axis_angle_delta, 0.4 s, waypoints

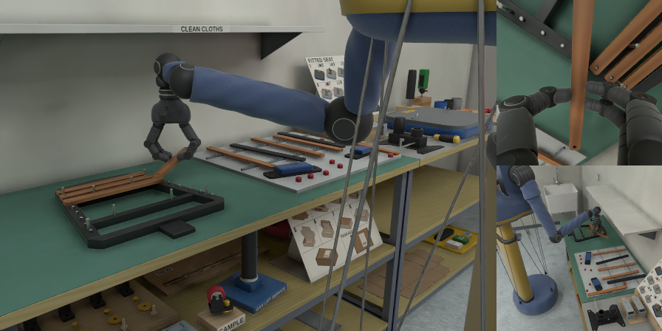R 694 -389 838, 0 -1 -100, 99 17 0, 18, tips 0 -23 159, 15 18 161, -15 18 160. Base. Camera 82 763 1199, 30 -91 -28, -95 -32 0

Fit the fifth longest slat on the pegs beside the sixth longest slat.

position: 3.7 11.5 0.0; rotation: 0.02 0.00 -1.00 25.3; gripper: 0.3; thumb: 0.0 0.5 -0.2; index: 0.0 -0.4 -0.2; middle: 0.0 -0.4 -0.2
base: 0.0 0.0 0.0
